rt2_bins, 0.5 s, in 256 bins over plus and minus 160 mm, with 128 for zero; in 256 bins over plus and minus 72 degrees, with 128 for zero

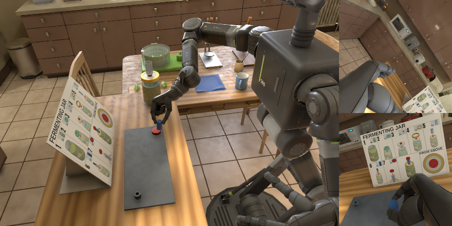R 467 -69 1055, 26 73 -63, 94 -34 0, 8, tips 15 29 124, 16 60 125, 6 44 65, -9 40 58, -21 40 52. L 317 443 1239, 63 -77 -9, -75 -64 19, 96, tips 15 12 123, 21 -106 124, 4 -106 125, -13 -107 122, -28 -104 102. Base. Camera 521 725 1718, -10 -78 -62, -99 16 -5

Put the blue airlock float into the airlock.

0 126 41 166 128 128 105 255 128 128 128 128 128 128 128 129 126 128 129 127 127 129 127 128 128 128 128 128 128 0 128 128 128 128 128 128 128 128 128 128 128 128 128 128 128 128 128 128
